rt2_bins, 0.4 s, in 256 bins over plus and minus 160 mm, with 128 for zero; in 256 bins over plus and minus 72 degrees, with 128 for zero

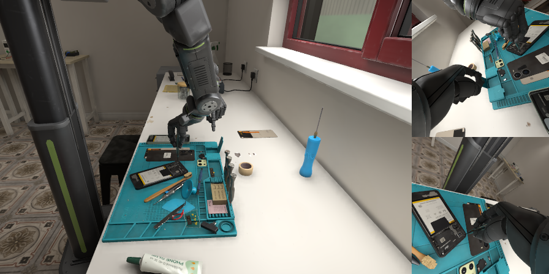R 281 -226 828, -1 1 -100, -58 81 2, 2, tips 12 32 105, 20 46 105, 5 47 105, -8 35 52, -18 33 47. L 421 -120 842, -6 0 -100, -13 99 1, 0, tips 28 -65 79, 24 -89 104, 5 -33 54, -8 -32 49, -18 -31 46. Base. Camera 189 -866 1180, 24 86 -45, 96 -26 2

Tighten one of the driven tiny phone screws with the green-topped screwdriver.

0 127 128 128 128 129 88 255 128 128 128 128 128 128 128 128 128 128 128 128 128 128 128 128 128 128 128 128 128 255 128 128 128 128 128 128 128 128 128 128 128 128 128 128 128 128 128 128
